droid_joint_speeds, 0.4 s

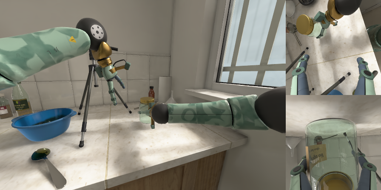R joints 47 41 -70 89 -16 -46 -3, 545 -179 971, 94 -4 -35, 4 100 0, 71, tips 0 -43 97, 0 39 97. L joints 67 13 -54 91 -120 94 -142, 446 -45 1094, 23 -34 -91, -87 36 -35, 83, tips 0 50 96, 0 -49 97. Torso joints 481. Camera 122 -28 1161, 93 -28 -23, -29 -96 0

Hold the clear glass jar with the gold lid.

[-0.19, -0.07, -0.07, 0.53, -0.18, -0.36, -0.08, 0.32, 0.000, 0.000, 0.000, 0.000, 0.000, 0.000, 0.20, -0.22, -0.22, -0.46, 0.10, 0.20, -0.39, 0.00, 0.000, 0.000, 0.000, 0.000, 0.000, 0.000, 0.000]
